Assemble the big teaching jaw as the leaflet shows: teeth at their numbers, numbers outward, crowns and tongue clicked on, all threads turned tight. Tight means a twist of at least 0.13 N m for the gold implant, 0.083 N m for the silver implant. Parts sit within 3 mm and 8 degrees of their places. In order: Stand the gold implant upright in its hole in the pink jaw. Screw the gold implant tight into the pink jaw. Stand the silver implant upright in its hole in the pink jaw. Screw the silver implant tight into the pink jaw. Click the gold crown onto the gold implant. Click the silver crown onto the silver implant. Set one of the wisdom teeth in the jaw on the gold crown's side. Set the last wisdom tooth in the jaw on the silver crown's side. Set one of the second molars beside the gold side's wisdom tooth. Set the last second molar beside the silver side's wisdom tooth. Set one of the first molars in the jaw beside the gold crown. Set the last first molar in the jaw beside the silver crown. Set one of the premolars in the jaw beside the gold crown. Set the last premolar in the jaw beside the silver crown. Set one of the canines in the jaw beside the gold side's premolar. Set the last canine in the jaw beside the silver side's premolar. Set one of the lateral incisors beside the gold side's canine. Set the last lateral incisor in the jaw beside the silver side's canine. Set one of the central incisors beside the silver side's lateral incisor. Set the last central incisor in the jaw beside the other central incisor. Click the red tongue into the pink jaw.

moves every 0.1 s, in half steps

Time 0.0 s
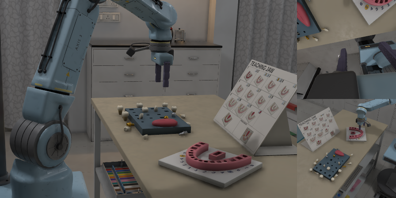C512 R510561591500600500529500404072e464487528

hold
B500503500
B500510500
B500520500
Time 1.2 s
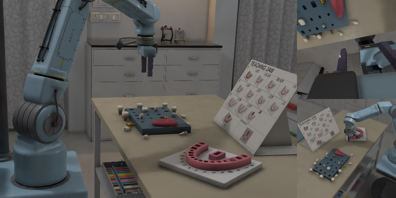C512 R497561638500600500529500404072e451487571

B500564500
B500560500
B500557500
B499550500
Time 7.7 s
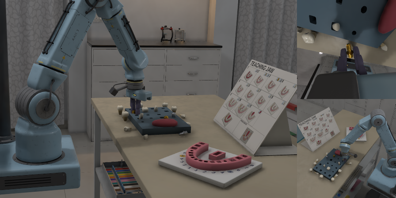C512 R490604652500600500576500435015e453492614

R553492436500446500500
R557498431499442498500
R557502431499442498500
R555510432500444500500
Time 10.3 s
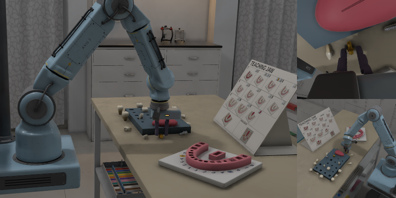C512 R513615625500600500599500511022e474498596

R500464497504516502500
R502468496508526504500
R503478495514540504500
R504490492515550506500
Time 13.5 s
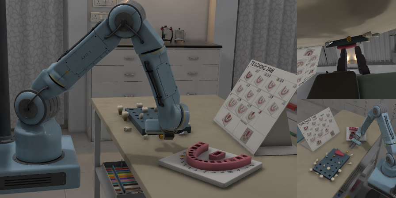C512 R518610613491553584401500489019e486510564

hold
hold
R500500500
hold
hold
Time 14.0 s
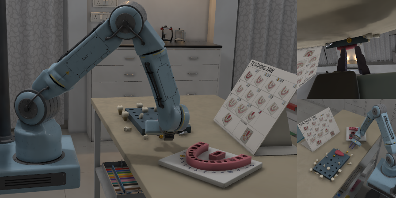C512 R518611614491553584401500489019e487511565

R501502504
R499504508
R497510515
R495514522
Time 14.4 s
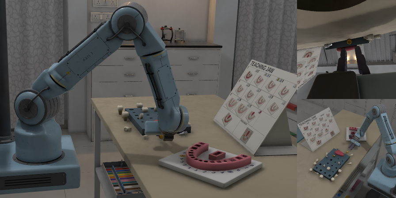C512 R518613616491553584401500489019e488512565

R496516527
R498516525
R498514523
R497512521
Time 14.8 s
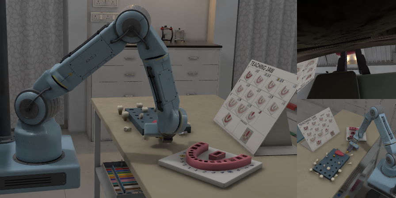C512 R517616622491553584401500489019e490514568

R499510517
R499508511
R498502504
R496500501
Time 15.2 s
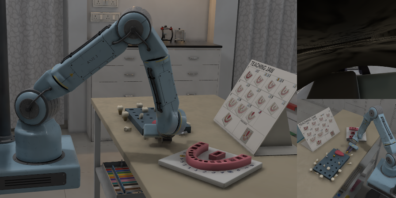C512 R517617624491553584401500489019e492515569

hold
hold
R500500500502500499490
hold
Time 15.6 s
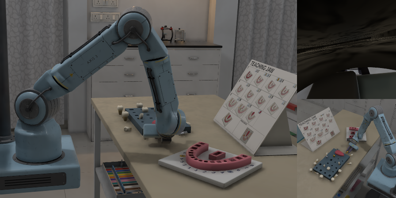C512 R516617624491553584401501489015e492515569

hold
hold
R500500500500500500497
hold
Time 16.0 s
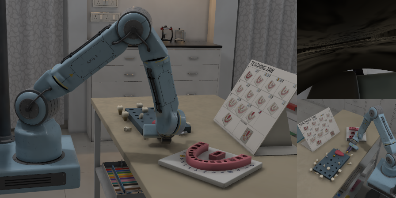C512 R516617624491553584401501489011e492515569

hold
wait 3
R499492498
R500484497499498498500
R504478492496496493500
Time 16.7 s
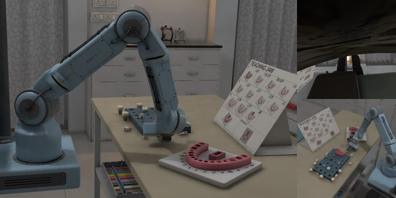C512 R516615623491553584401501488010e490513569

R507476484494492484500
R511474473490486472500
R513476463486480462500
R517480455482474455500
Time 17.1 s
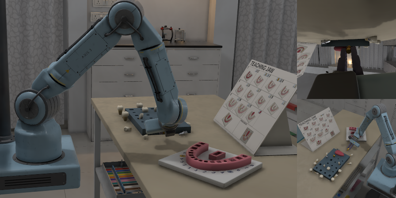C512 R519610618494561579404519478010e484507568

R520484449480470452500
R521488448477468451500
R520488446476466453500
R520488446477464454500
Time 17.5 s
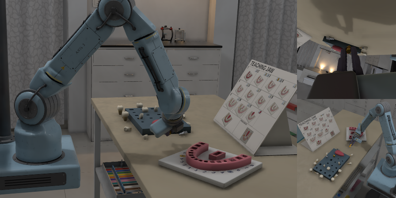C512 R523607606501573568426546451010e478502567

R522486445474464454500
R521486448472462458500
R519486448472460461500
R520488446472460461500
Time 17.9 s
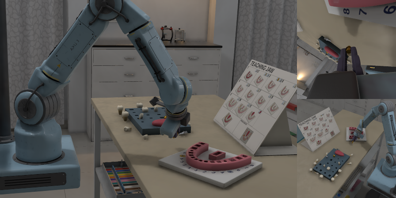C512 R528604595509584554461553424010e472498565

R522486445470458462500
R520486446469458466500
R520486446467456467500
R520486446466456469500
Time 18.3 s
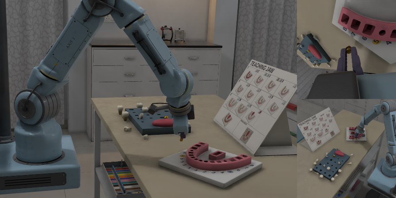C512 R532601583518591538503538408010e468495564

R522486445465456472500
R520488446467458476500
R517494455469462479500
R514500464473468484500
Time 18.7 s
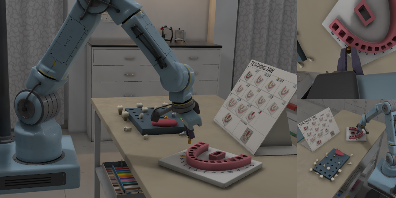C512 R537599571526594522538511408010e465494564

R509506474481478490500
R506510485489488493500
R502510493
R500506500
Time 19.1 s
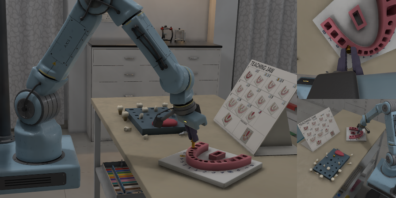C512 R538600568529594517549501413010e466495563

R500502500500500500500
hold
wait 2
R498502501
R496506501
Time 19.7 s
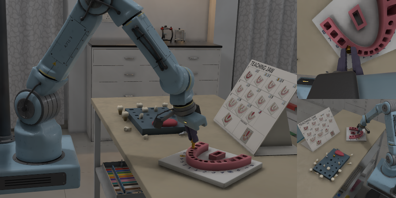C512 R538601568529594517549501413010e466495563

R496510501502500499500
R496510501
R498510501
R500510503
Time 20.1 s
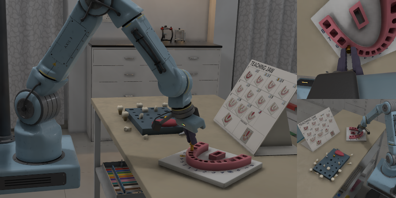C512 R538603568530594517549501413010e467495562

R500512500
R500510500
R500510500
R500510500
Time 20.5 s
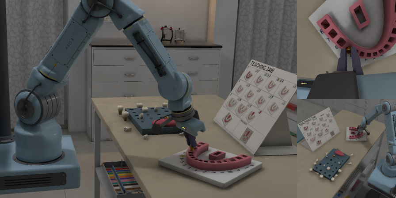C512 R538605568530594518549501413010e468496561

R500508500
R500500500
hold
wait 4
R500500500500500500508
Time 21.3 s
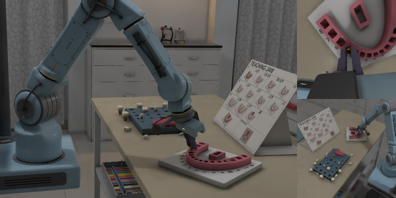C512 R537606568530594517549501413010e468497561

R498500501
hold
hold
hold
R499496498
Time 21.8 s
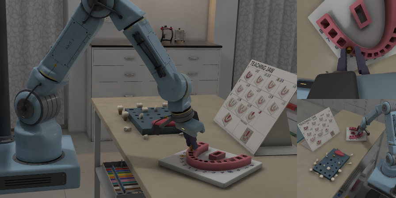C512 R537606568530594517549501413019e468497561

R499490498
R496482498500496500500
R495478497497488500500
R496478495490476501500
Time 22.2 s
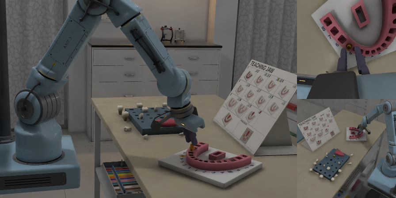C512 R536602568529594518554499416019e466495561

R497480497484460500500
R499488496479442500500
R499496493475426498500
R500504497474420501500
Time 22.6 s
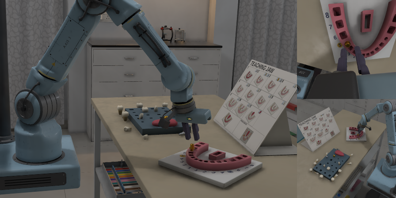C512 R536600567522597514586487451019e465495561

R502504496474416501500
R502504496476412502500
R502504496478410505500
R502506496481412506500
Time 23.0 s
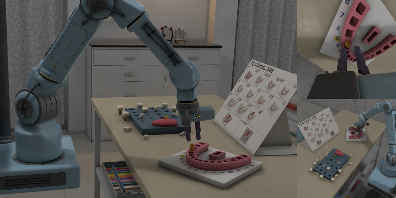C512 R537601566512599508597486518019e468497558

R502506496481412506500
R502504496485414507500
R502502496487414509500
R500504494489424509500
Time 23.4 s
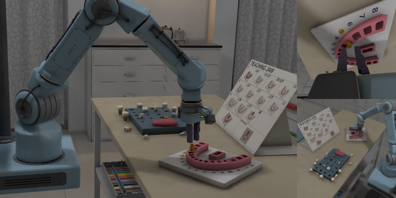C512 R537601565504600502567496575019e471500555

R502502499494438508500
R502502499497456505500
R500502497498474504500
R500500500498488501500
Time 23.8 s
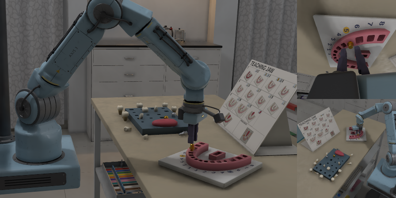C512 R537602564500600500542500591019e473502552

hold
R498500501
hold
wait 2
R500504500
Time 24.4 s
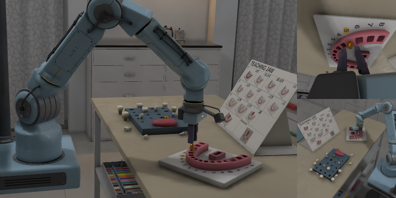C512 R537602565500600499542501591019e473502553

R500510500
R501516502501500502500
R501520502
R501518502
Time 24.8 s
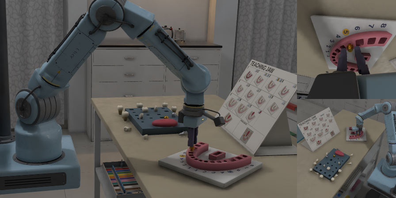C512 R537605565499600500542500591019e475504552

R501512502500500500490
R503506503
R503502503
R501500502
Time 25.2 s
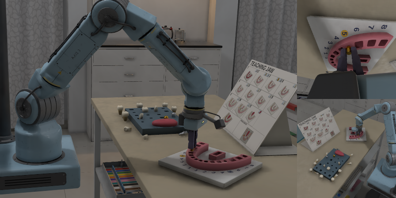C512 R538607566499600500542500591011e476505552

R500500500500504500500
R498500501500528500497
R498500501500554500500
R497500503500580500500
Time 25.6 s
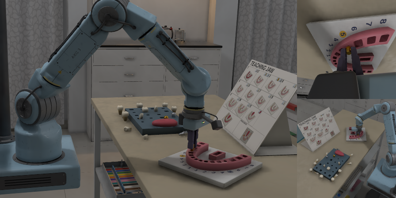C512 R537607566499600500560500580010e476504554

R497500503500598500500
R498500504500606500500
R498500504500606500500
R501500504500606500500
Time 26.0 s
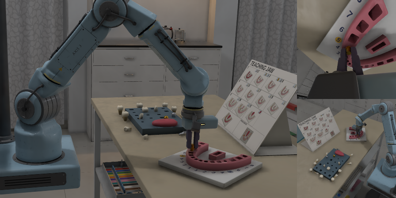C512 R537607567499600501599500516010e476502561

R501500504497608500500
R501500504497608500500
R503500503500608500500
R503500503500608500500
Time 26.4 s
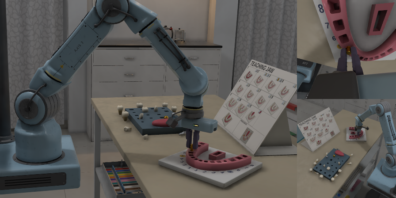C512 R537607567500600501579501439010e477501569

R504500502500606500500
R504500502500608500500
R506500500498606501500
R506500500498606501500
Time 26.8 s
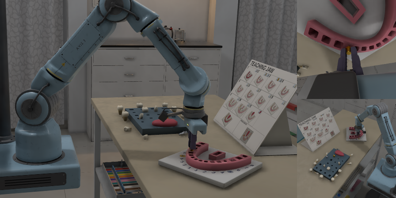C512 R538607568500600500510500400010e478501578

R504500499499608498500
R506500498499606498500
R505500496500606500500
R505498496500606500500
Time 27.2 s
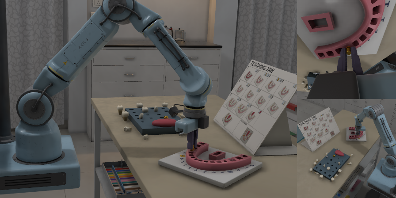C512 R539607568500600499434500425010e480502586

R502498496500608500500
R502498496500606500500
R500498494500608500500
R499498496500606500500
